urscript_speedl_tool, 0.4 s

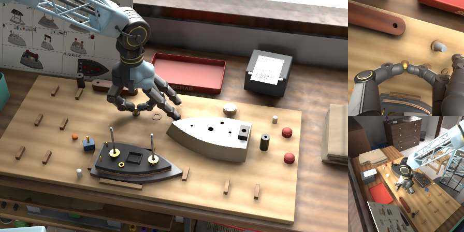R -121 1055 1086, 0 100 0, 100 0 -3, 5, tips 0 -17 158, 30 114 166, 0 11 160, -30 113 167. Base. Camera 1088, -1 71 71, 100 2 0

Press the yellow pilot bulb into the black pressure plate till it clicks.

speedl(in_tool([-0.003, 0.001, -0.009, 0.00, 0.00, 0.00]), a=5)
rq_move(255)
set_thumb([0.000, 0.000, 0.000])
set_index([0.000, -0.025, 0.014])
set_middle([0.000, -0.003, -0.002])
set_ring([0.000, -0.010, 0.006])
set_base([0.000, 0.000, 0.000])
